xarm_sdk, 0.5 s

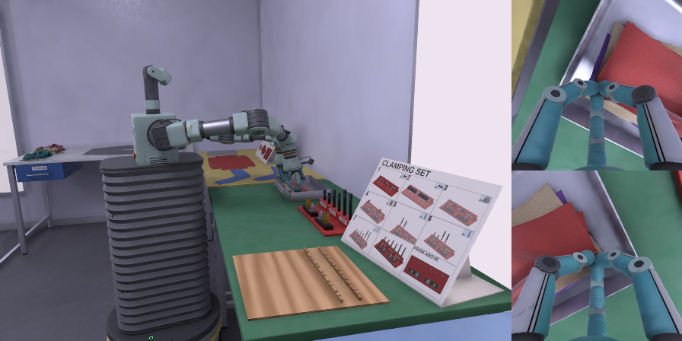R 619 -232 44, 15 -18 -97, -94 -35 -8, 0, tips 0 -12 145, 6 3 142, -5 3 142. L 661 -10 43, 20 12 -97, 77 -64 8, 1, tips 0 10 145, 7 -2 144, -7 -4 144. Base. Camera -124 -1737 486, 33 92 -20, 94 -34 -3
right.set_servo_cartesian([618.9, -231.9, 44.0, -175.4, -12.5, -70.7])
right.set_gripper_position(0)
right.move_thumb(0.0, -11.6, 144.6)
right.move_index(5.8, 3.0, 142.2)
right.move_middle(-4.9, 3.3, 142.4)
left.set_servo_cartesian([660.8, -10.1, 43.5, 175.4, -12.4, 51.4])
left.set_gripper_position(6)
left.move_thumb(0.0, 10.0, 144.5)
left.move_index(6.9, -2.4, 143.7)
left.move_middle(-7.1, -4.2, 143.9)
base.move(0.0, 0.0, 0.0)

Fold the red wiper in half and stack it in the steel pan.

right.set_servo_cartesian([619.4, -232.3, 42.9, -175.3, -12.5, -70.8])
right.move_thumb(0.0, -1.8, 139.3)
right.move_index(-4.2, -2.0, 136.2)
right.move_middle(3.9, -2.4, 136.9)
left.set_servo_cartesian([659.2, -8.8, 43.8, 175.4, -12.5, 51.4])
left.set_gripper_position(0)
left.move_thumb(0.0, 0.4, 139.4)
left.move_index(-5.7, 3.4, 136.3)
left.move_middle(5.6, 3.0, 135.7)
base.move(0.0, -0.1, 0.0)
